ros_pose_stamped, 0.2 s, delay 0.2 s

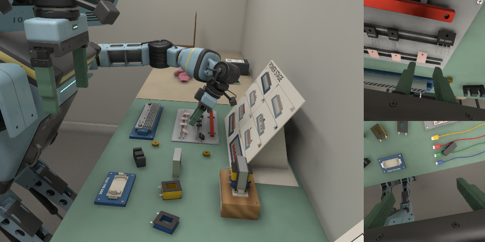R 340 -382 343, 0 0 -100, 0 -100 0, 110. L 547 126 65, -48 0 -88, -5 -100 3, 32. Base. Camera 557 -830 523, -5 90 -44, 100 7 5
right_pose: {position: {x: 0.3398, y: -0.3818, z: 0.3432}, orientation: {x: 1.000, y: 0.000, z: 0.000, w: 0.000}}
right_gripper: {position: 0.1100}
left_pose: {position: {x: 0.5474, y: 0.1262, z: 0.0651}, orientation: {x: 0.968, y: -0.026, z: -0.249, w: 0.007}}
left_gripper: {position: 0.0320}
base: {forward: 0.0000, left: 0.0000, turn_left: 0.000}

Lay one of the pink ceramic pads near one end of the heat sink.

right_pose: {position: {x: 0.3393, y: -0.3817, z: 0.3433}, orientation: {x: 1.000, y: 0.000, z: 0.000, w: 0.000}}
left_pose: {position: {x: 0.5401, y: 0.1305, z: 0.0413}, orientation: {x: 0.967, y: -0.026, z: -0.253, w: 0.007}}
